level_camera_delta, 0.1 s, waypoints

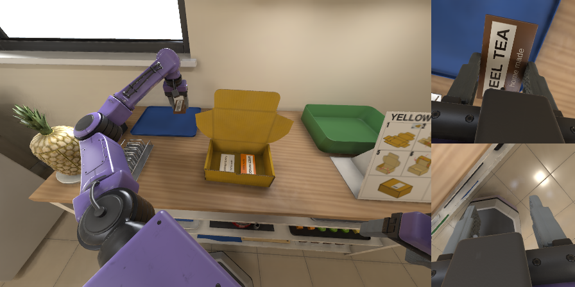R 369 367 61, 16 97 20, 79 0 -61, 67. L -174 377 627, -1 98 18, 100 0 5, 57. Base. Head 38 46. Camera 503, 0 72 69, 100 0 0

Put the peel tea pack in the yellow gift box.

R500500500500500500500 L459497390499499499496 B500500499 E499500
